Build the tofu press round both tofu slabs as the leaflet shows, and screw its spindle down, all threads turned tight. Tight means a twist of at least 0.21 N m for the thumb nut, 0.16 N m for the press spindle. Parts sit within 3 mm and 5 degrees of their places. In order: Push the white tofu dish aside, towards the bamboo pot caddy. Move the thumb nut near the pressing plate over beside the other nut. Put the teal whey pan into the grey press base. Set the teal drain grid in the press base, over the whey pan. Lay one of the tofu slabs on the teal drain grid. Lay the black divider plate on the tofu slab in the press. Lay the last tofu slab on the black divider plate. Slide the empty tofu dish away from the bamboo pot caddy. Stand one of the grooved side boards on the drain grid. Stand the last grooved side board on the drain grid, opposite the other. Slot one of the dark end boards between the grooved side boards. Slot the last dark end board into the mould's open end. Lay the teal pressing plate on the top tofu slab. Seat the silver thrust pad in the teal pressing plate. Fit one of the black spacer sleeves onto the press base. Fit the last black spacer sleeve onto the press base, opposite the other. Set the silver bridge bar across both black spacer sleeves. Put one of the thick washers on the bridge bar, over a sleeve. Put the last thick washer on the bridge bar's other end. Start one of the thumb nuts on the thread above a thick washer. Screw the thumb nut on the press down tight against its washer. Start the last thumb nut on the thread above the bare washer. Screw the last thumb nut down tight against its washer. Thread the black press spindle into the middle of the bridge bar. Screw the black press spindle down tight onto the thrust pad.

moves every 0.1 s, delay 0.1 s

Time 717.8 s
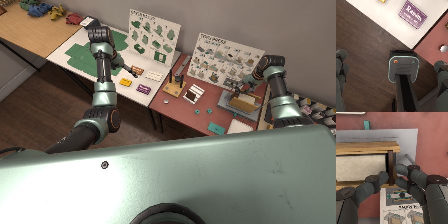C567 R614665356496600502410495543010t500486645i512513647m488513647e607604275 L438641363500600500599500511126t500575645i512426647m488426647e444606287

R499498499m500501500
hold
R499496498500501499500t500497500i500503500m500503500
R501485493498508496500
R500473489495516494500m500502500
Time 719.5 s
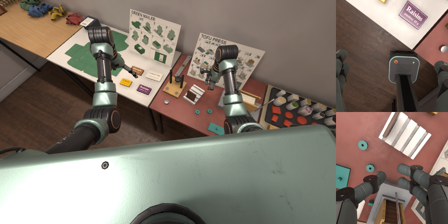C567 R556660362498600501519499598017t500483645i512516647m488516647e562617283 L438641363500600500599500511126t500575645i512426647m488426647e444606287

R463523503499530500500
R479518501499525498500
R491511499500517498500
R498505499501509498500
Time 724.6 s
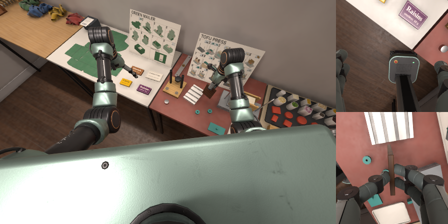C567 R572654356498600506572497569001t500490645i512509646m488508647e585617276 L438641363500600500599500511126t500575645i512426647m488426647e444606287

R551479487499503498500
R553481488497502498500
R554483489496502499500
R554488489496503500500
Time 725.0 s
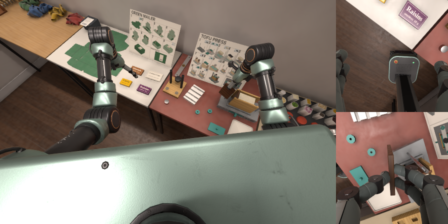C567 R595645351502600503575496566001t500490645i512509646m488508647e608605272 L438641363500600500599500511126t500575645i512426647m488426647e444606287

R554491490496504500500
R555493490498505500500
R556496489499507499500
R556500487501511496500
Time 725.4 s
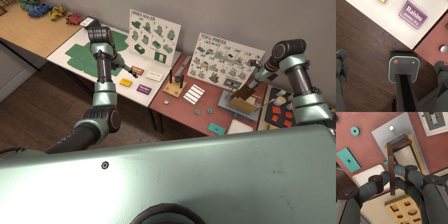C567 R619642347502600499579500561001t500490645i512509646m488508647e623590267 L438641363500600500599500511126t500575645i512426647m488426647e444605287

R550505487503514495500
R537508490503516497500
R524508493503517500500
R510505496502513501500
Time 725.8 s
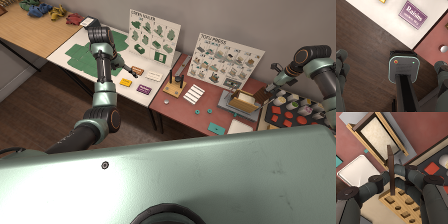C567 R639645343506600501590494542001t500490645i512509646m488508647e629582263 L438641363500600500599500511126t500575645i512426647m488426647e443605287

R502503498501507501500
R498500499500503501500
R498499498500501500500
R499498498
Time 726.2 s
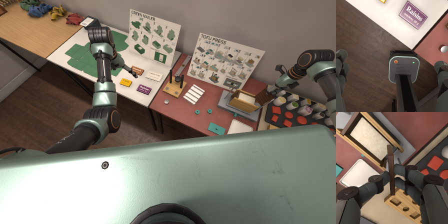C567 R640647343504600501594496533001t500490645i512509646m488508647e630582262 L438641363500600500599500511126t500575645i512426647m488426647e443605287

hold
hold
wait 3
R498498498t500530481i500474485m500473485
R497498498
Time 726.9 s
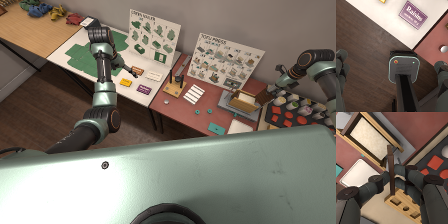C567 R640647343504600501594495533001t500490645i512509646m488508647e630582262 L438641363500600500599500511126t500575645i512426647m488426647e443605287

hold
hold
hold
R499501498500500499500
R498504498500501498500
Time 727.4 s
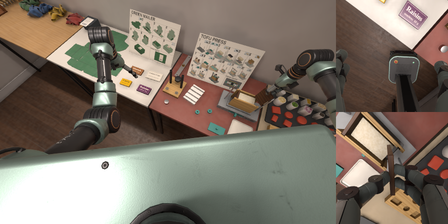C567 R640647343505600501594495533001t500490645i512508646m488508647e630582262 L438641363500600500599500511126t500575645i512426647m488426647e443605287

R498506499500506498500
R498505499500511499500
R499502498500515499500
R499500498500517499500
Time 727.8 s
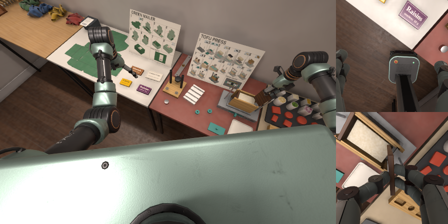C567 R640650343507600500598493519001t500490645i512508646m488508647e628585263 L438641363500600500599500511126t500575645i512426647m488426647e443605287

R499499498500519500500
R499499498500519500500
R499499498500519500500
R499499499500519500500
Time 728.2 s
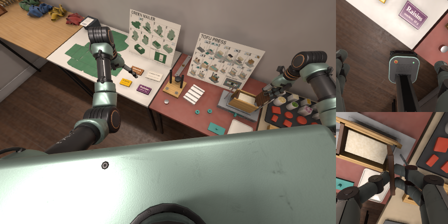C567 R640650343507600498599493491001t500490645i512508646m488508647e627586264 L438641363500600500599500511126t500575645i512426647m488426647e443605287

R499498499500518500500
R499498498500516499500
R499499498500514499500
R499499498500511500500
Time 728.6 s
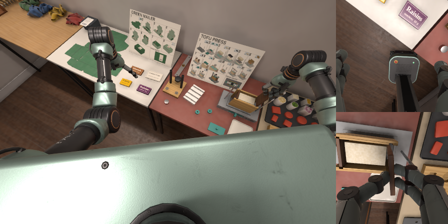C567 R640650343507600496594493467001t500490645i512508646m488508647e626587265 L438641363500600500599500511126t500575645i512426647m488426647e443605287

R499499498500510500500
R499499499500510500500
R498499499500509500500
R498499498501508500500
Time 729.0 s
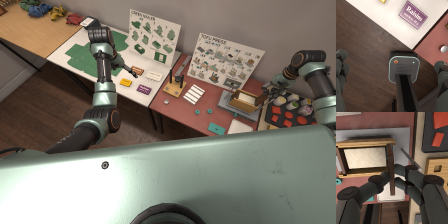C567 R640651343506600495588493453001t500490645i512508646m488508647e625588266 L438641363500600500599500511126t500575645i512426647m488426647e443605287

R499499498
R500499498500501500500
R499499499500497500500
R499500499500495500500
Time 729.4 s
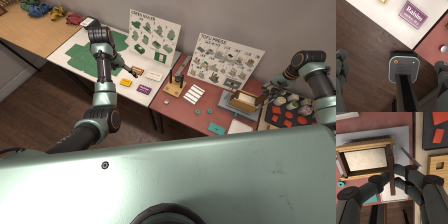C567 R640651343505600496587493451001t500490645i512508646m488509647e625588266 L438641363500600500599500511126t500575645i512426647m488426647e443605287

R499500499500496500500
hold
R499499498
hold
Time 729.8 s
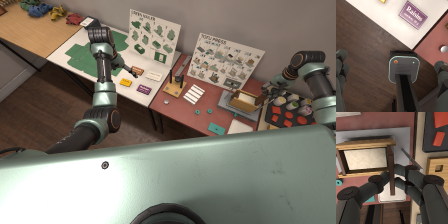C567 R640651343505600496589493454001t500490645i512508646m488508647e625588266 L438641363500600500599500511126t500575645i512426647m488426647e443605287

R499498498
hold
R499499498
R499504498
R498510498
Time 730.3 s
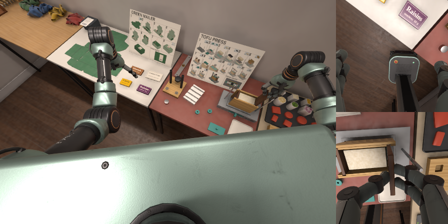C567 R640652342505600496589493454001t500490645i512508646m488508647e625589266 L438641363500600500599500511126t500575645i512426647m488426647e443605287

R498516499
R499520499
R499522499
R499522498t500529482m500473484
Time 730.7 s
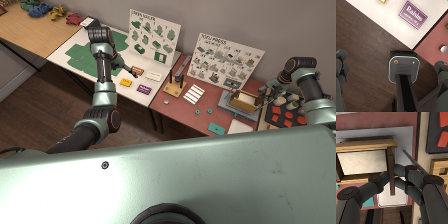C567 R640661343505600496589493454001t500490645i512508646m488508647e621594267 L438641363500600500599500511126t500575645i512426647m488426647e443605287

R499521498500501499500
R499520499
R498517499
R498512498501500500500
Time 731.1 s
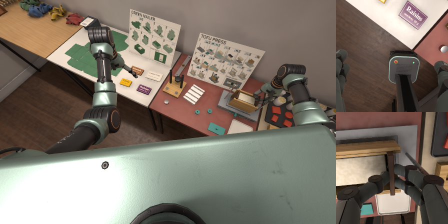C567 R640670343506600495588493454001t500490645i512508646m488508647e616598269 L438641363500600500599500511126t500575645i512426647m488426647e443605287

R499505498
hold
hold
hold
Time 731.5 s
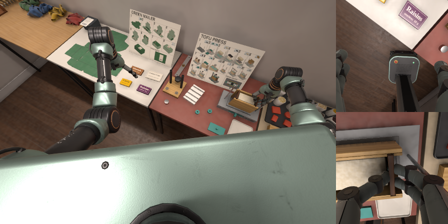C567 R640672343506600496588493454001t500490645i512508646m488508647e616599269 L438641363500600500599500511126t500575645i512426647m488426647e444606287

hold
Rt500520490i500482491m500481491
Rt500505498i500496498m500495498
Rt500499500i500501500m500501500
Rt500498500i500502500m500502500
Rt500497500i500502500m500503500
Rm500502499
R499499499
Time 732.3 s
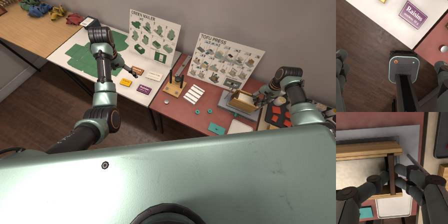C567 R640672343506600496588493453008t500487645i512512647m488512647e616599269 L438641363500600500599500511126t500575645i512426647m488426647e444605287

hold
Rt500499500
hold
Rt500499500
hold
R499496498
R499489498t500499500
R499483499t500500501i500502499m500501500
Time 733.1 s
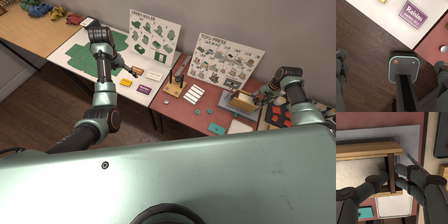C567 R639671342506600496588493453009t500486645i512512647m488513646e617598268 L438641363500600500599500511126t500575645i512426647m488426647e444605287

R500481499i500502500
R499484498
R499490498t500499500
Rt500499500
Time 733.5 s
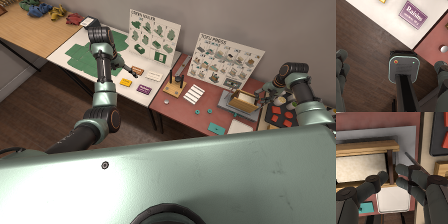C567 R640665343506600496588493453011t500486646i512513647m488513646e620595267 L438641363500600500599500511126t500575645i512426647m488426647e443605287

hold
hold
R487497492498499500500t500494500i500506500m500506500
R474496485496498500500
R462498479494497500500
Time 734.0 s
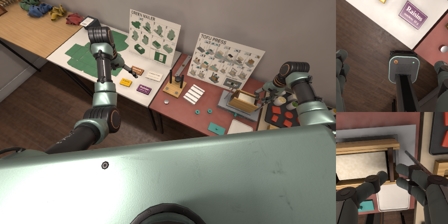C567 R636664340506600494589492455016t500482646i512516647m488516646e620596265 L438641363500600500599500511126t500575645i512426647m488426647e443605287

R453502474494496500500
R451510473496496500500
R454519474498497501500m500501500
R456525475500499502500
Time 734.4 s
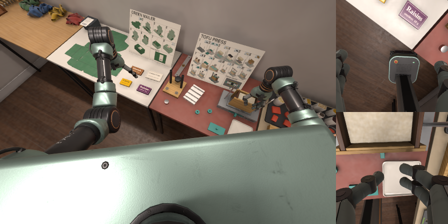C567 R617667330507599488591489460023t500479645i512519647m488519646e616603257 L438641363500600500599500511126t500575645i512426647m488426647e444605287

R458528475502500503500
R459529474502500503500
R459528473503501503500
R458527471504502503500
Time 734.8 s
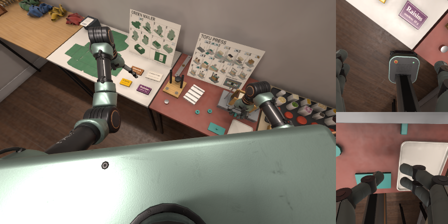C567 R598680319503599490592493460024t500479645i512519647m488520646e606611245 L438641363500600500599500511126t500575645i512426647m488426647e444605287

R461525471504503503500
R468523476504503502500
R480517484505503501500
R489512491504503500500
